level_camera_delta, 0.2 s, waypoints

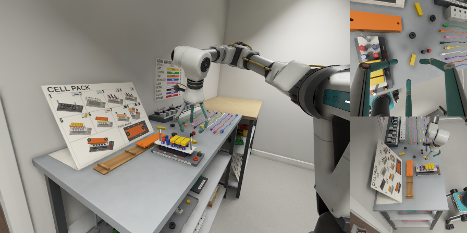R 83 228 659, 4 92 39, 90 -21 38, 72, tips 0 -42 199, 36 21 199, -37 22 199. Base. Camera 325, 1 27 96, 100 -5 0

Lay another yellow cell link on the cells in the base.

R524532553501579501499t500500500i500500500m500500500 B500501500
